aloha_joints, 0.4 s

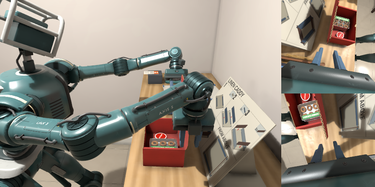R joints 100 31 -83 54 100 -100 -61, 596 -236 184, 1 20 -98, 100 -6 0, 34. L joints 90 22 -61 35 103 -100 -77, 625 177 170, -4 -59 -81, -100 8 -1, 34. Torso joints 280. Base. Camera 450 -773 587, 0 92 -40, 100 -1 -2
[1.567, 0.388, -1.068, 0.614, 1.789, -1.737, -1.339, 0.31, 1.752, 0.543, -1.442, 0.936, 1.748, -1.749, -1.068, 0.31, 0.280, 0.000, 0.000, 0.000]

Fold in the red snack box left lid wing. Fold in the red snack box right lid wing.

[1.571, 0.352, -1.066, 0.596, 1.782, -1.727, -1.329, 0.31, 1.753, 0.516, -1.437, 0.925, 1.746, -1.744, -1.043, 0.31, 0.280, 0.000, 0.000, 0.000]
